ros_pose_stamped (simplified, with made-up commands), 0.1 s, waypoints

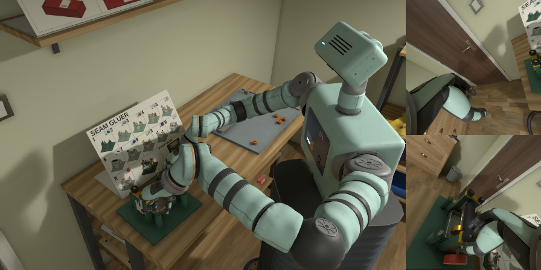R 524 -98 158, 0 -1 -100, 95 31 0, 28, tips 12 18 105, 20 59 105, 5 59 105. L 558 232 347, 0 0 -100, -100 0 0, 21, tips 13 -16 104, 13 -62 105, 5 -37 62. Base. Camera 463 763 992, -3 -79 -61, -100 4 0
right_pose: {position: {x: 0.5236, y: -0.0982, z: 0.1576}, orientation: {x: 0.586, y: 0.810, z: -0.003, w: 0.000}}
right_gripper: {position: 0.0283}
right_thumb: {thumb_x: 0.0125, thumb_y: 0.0179, thumb_z: 0.1046}
right_index: {index_x: 0.0201, index_y: 0.0586, index_z: 0.1050}
right_middle: {middle_x: 0.0045, middle_y: 0.0590, middle_z: 0.1050}
left_pose: {position: {x: 0.5577, y: 0.2322, z: 0.3471}, orientation: {x: -0.707, y: 0.707, z: -0.001, w: 0.001}}
left_gripper: {position: 0.0209}
left_thumb: {thumb_x: 0.0130, thumb_y: -0.0161, thumb_z: 0.1044}
left_index: {index_x: 0.0132, index_y: -0.0624, index_z: 0.1055}
left_middle: {middle_x: 0.0050, middle_y: -0.0369, middle_z: 0.0619}
base: {forward: 0.0000, left: 0.0000, turn_left: 0.000}

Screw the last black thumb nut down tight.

right_pose: {position: {x: 0.5246, y: -0.0982, z: 0.1582}, orientation: {x: 0.409, y: 0.912, z: 0.001, w: -0.002}}
right_gripper: {position: 0.0292}
right_thumb: {thumb_x: 0.0126, thumb_y: 0.0172, thumb_z: 0.1047}
right_index: {index_x: 0.0201, index_y: 0.0592, index_z: 0.1050}
right_middle: {middle_x: 0.0045, middle_y: 0.0595, middle_z: 0.1050}
left_pose: {position: {x: 0.5579, y: 0.2329, z: 0.3467}, orientation: {x: -0.706, y: 0.709, z: 0.001, w: 0.001}}
left_gripper: {position: 0.0216}
left_thumb: {thumb_x: 0.0127, thumb_y: -0.0158, thumb_z: 0.1044}
left_index: {index_x: 0.0126, index_y: -0.0630, index_z: 0.1054}
left_middle: {middle_x: 0.0047, middle_y: -0.0371, middle_z: 0.0618}
base: {forward: 0.0005, left: 0.0001, turn_left: 0.000}
